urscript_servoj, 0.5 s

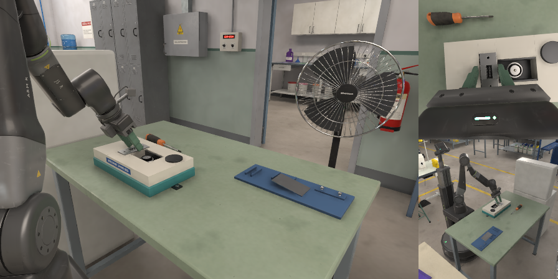R joints -50 20 113 -43 34 -97, 441 248 76, 50 0 -87, 2 -100 1, 45. Torso joints 319. Base. Camera 20 -451 371, 70 63 -33, 67 -74 1
servoj([-0.8747, 0.3559, 1.9671, -0.7513, 0.5994, -1.7014])
rq_move(150)
set_torso([0.319])
set_base([0.000, 0.000, 0.0000])

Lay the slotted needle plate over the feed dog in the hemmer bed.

servoj([-0.8774, 0.3594, 1.9640, -0.7495, 0.5949, -1.6979])
rq_move(149)
set_base([0.000, 0.000, 0.0001])
